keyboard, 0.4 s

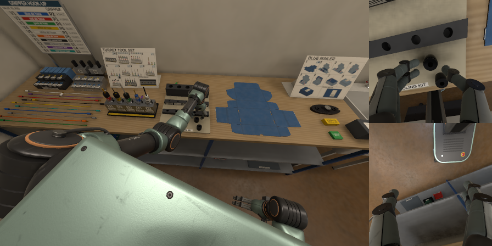R 307 691 -18, 0 100 1, -91 0 42, 126, tips 0 -75 146, 12 74 147, -12 74 147. L 85 674 495, 0 100 0, 94 0 -33, 44, tips 0 31 145, 12 -30 147, -12 -30 146. Base. Head 24 57. Camera 737, 0 84 55, 100 0 0

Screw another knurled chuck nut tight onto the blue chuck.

L> f22
